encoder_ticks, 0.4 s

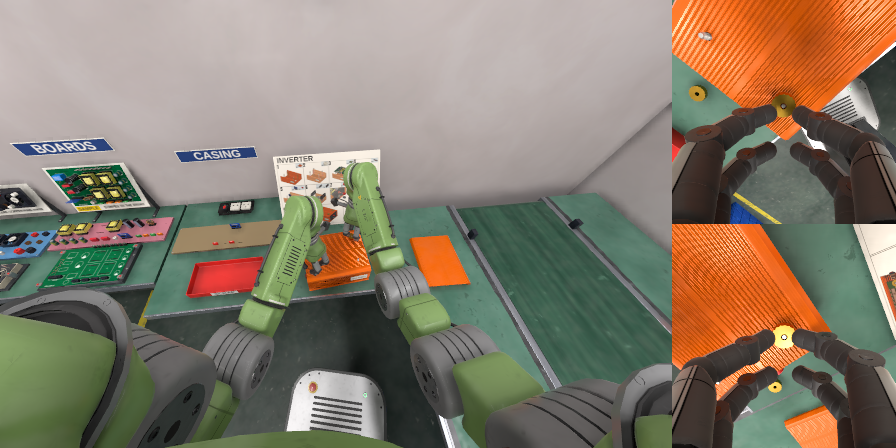R joints -21 33 17 61 123 144 161, 587 0 948, 0 0 -100, 96 -29 0, 13, tips 19 -14 146, 18 15 146, -18 15 147, -18 -14 146. L joints -11 -35 92 51 128 138 -162, 440 125 954, 0 0 -100, -51 -86 0, 12, tips 18 14 147, 18 -14 147, -18 -14 146, -18 14 146. Torso joints 760. Base. Head 7 52. Camera 108 9 1600, 61 7 -79, 12 -99 0
1806,2426,2242,2737,3450,3686,3882,13,19,-14,146,18,15,146,-18,15,147,-18,-14,146,1918,1647,3098,2625,3500,3616,210,12,18,14,147,18,-14,147,-18,-14,146,-18,14,146,760,0,0,2048,2126,2636

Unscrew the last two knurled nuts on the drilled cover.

1798,2436,2233,2700,3503,3614,3922,13,19,-15,146,18,15,146,-18,14,146,-18,-14,146,1910,1701,3034,2616,3525,3579,140,12,18,14,147,18,-14,147,-18,-14,146,-18,14,147,757,0,0,2048,2125,2636
